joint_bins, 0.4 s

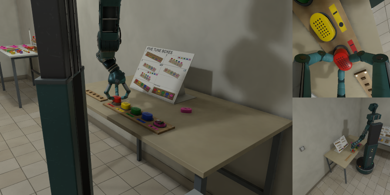R joints -106 25 50 -32 -99 -52, 31 382 37, 0 1 -100, -94 34 0, 41, tips 0 -30 136, 25 15 136, -24 14 136. Torso joints 810. Base. Camera 221 -935 495, -2 95 -32, 100 3 0

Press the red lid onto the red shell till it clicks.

127 131 115 127 138 131 46 128 128 128 128 128 128 128 128 128 128 128 128 128
